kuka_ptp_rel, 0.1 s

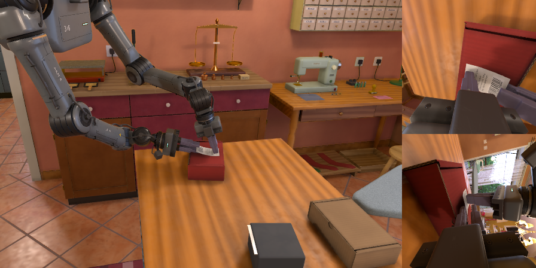R joints 14 -1 -84 57 70 -16 -57, 476 39 81, 98 4 -17, 17 1 99, 13. L joints 27 6 -39 72 -36 -73 -15, 550 43 75, 31 1 -95, -95 -3 -31, 0. Torso joints 621. Base. Camera 550 -1025 624, -5 91 -42, 100 6 2

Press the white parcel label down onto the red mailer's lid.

; hold
